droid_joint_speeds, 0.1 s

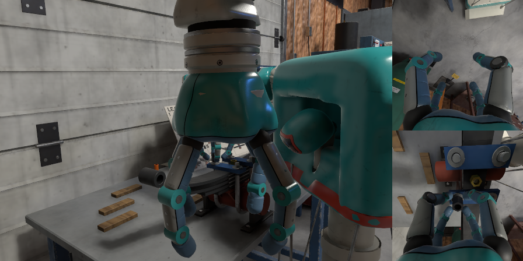R joints 75 53 -57 138 -86 98 -168, 290 -164 175, 0 0 -100, 4 100 0, 30, tips 0 -22 123, 22 0 123, 0 21 123, -22 0 123. L joints 71 89 -49 118 -73 99 -93, 375 368 259, -1 -1 -100, -78 -63 1, 77, tips 0 45 123, 45 0 123, 0 -45 123, -45 0 123. Torso joints 428. Base. Camera 424 607 381, -11 -98 -17, -99 11 -3

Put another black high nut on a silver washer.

[0.01, -0.01, -0.01, 0.00, 0.01, 0.00, 0.30, 0.84, 0.000, 0.013, 0.000, -0.015, 0.000, 0.000, 0.000, -0.016, -0.004, 0.015, 0.000, 0.000, 0.00, 0.00, 0.00, 0.00, 0.00, 0.00, 0.00, 0.39, 0.000, 0.000, 0.000, 0.000, 0.000, 0.000, 0.000, 0.000, 0.000, 0.000, 0.000, 0.000, 0.000, 0.000, 0.000, 0.00]
